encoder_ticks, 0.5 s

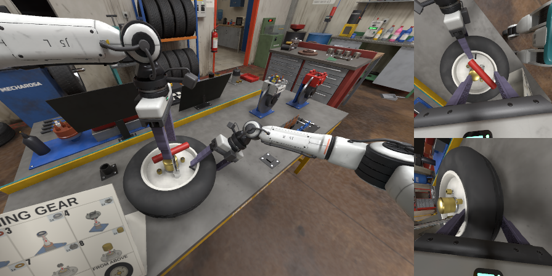R joints 73 29 -92 77 -61 51 24, 497 18 877, -9 70 -71, 9 -71 -70, 94. L joints 117 30 -106 98 -65 85 -25, 442 113 1065, -3 -2 -100, -100 -3 3, 66. Torso joints 392. Base. Head 0 43. Camera 153 0 1366, 73 0 -68, 0 -100 0
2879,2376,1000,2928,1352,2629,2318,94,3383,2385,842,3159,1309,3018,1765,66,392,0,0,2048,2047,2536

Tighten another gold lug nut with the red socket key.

2879,2377,1000,2929,1352,2630,2318,84,3473,2373,733,3185,1366,2927,2492,66,391,0,0,2048,2047,2536
